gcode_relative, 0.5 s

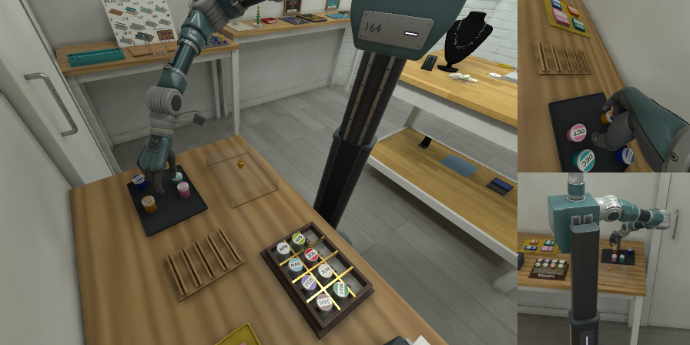R 475 -370 85, -1 1 -100, 94 34 -1, 31, tips 15 15 124, 15 79 125, 6 43 74, -10 40 66, -22 39 59. Base. Camera 735 96 586, -61 -38 -69, -56 83 4

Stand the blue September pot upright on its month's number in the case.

G91 G1 X19.7 Y-105.4 Z-12.5 A0.0 B-0.2 C-1.1 S31.5
